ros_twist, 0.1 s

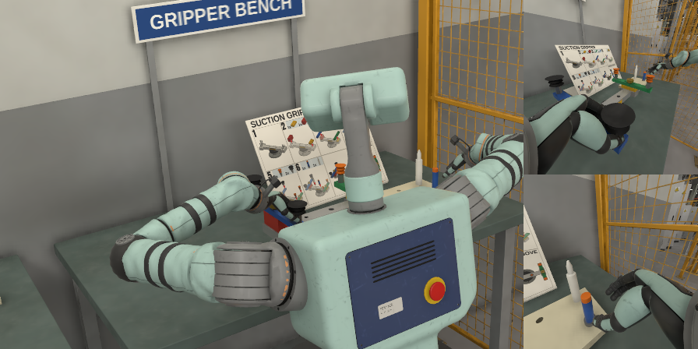R 574 -693 88, 61 35 -71, 50 -87 0, 37, tips 13 15 105, 18 64 105, 4 64 106. L 461 -100 151, -36 -61 -71, -86 50 0, 12, tips 13 -27 104, 17 -52 104, 3 -50 104. Base. Camera -849 681 845, 83 -44 -36, -49 -87 -7

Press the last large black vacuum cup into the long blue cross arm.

right_twist: {linear: {x: 0.000, y: 0.000, z: 0.000}, angular: {x: 0.00, y: 0.00, z: 0.00}}
right_gripper: {position: 0.036}
right_thumb: {thumb_x: 0.000, thumb_y: 0.000, thumb_z: 0.000}
right_index: {index_x: 0.000, index_y: 0.000, index_z: 0.000}
right_middle: {middle_x: 0.000, middle_y: 0.000, middle_z: 0.000}
left_twist: {linear: {x: 0.004, y: -0.002, z: 0.032}, angular: {x: 0.00, y: 0.00, z: 0.00}}
left_gripper: {position: 0.000}
left_thumb: {thumb_x: 0.000, thumb_y: 0.000, thumb_z: 0.000}
left_index: {index_x: 0.000, index_y: 0.000, index_z: 0.000}
left_middle: {middle_x: 0.000, middle_y: 0.000, middle_z: 0.000}
cmd_vel: {linear: {x: 0.000, y: 0.000}, angular: {z: 0.00}}
